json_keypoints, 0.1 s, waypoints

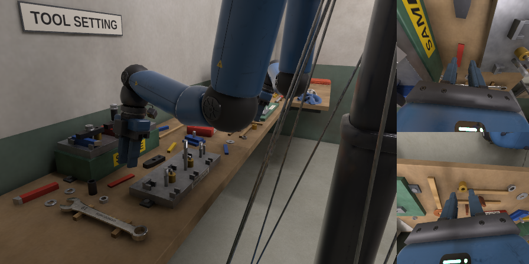R 247 -509 59, 26 7 -96, -26 97 0, 29. L 439 127 60, 4 21 -98, -98 18 0, 29. Base. Camera -16 622 375, 41 -85 -33, -89 -45 3
{"right": {"points": [216.3, -517.0, 174.7, 253.2, -532.7, 59.0, 240.6, -485.7, 58.8]}, "left": {"points": [434.7, 101.8, 176.9, 415.2, 131.4, 59.7, 463.2, 122.4, 59.6]}, "base": [0.0, 0.0, 0.000]}

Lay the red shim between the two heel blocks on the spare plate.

{"right": {"points": [216.7, -516.3, 175.7, 253.3, -532.4, 60.0, 240.8, -485.4, 59.7]}, "left": {"points": [440.6, 103.1, 157.9, 421.2, 132.6, 40.7, 469.2, 123.7, 40.6]}, "base": [0.2, 0.2, 0.000]}
